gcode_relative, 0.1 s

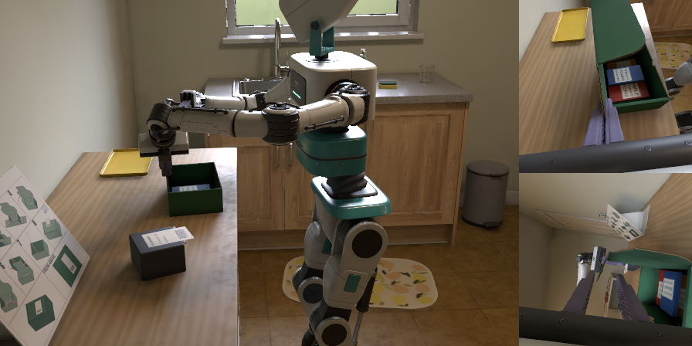R 510 -118 230, 27 96 1, 2 0 -100, 42. L 565 143 154, 0 -64 -77, -100 1 0, 2. Base. Camera 562 1748 727, -15 -93 -35, -98 17 -2

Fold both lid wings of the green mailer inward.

T1 G91 G1 X0.1 Y-10.0 Z5.3 A-2.0 B-0.3 C2.1 S44.2
T2 G91 G1 X0.0 Y0.0 Z0.0 A0.0 B0.0 C0.0 S0.0
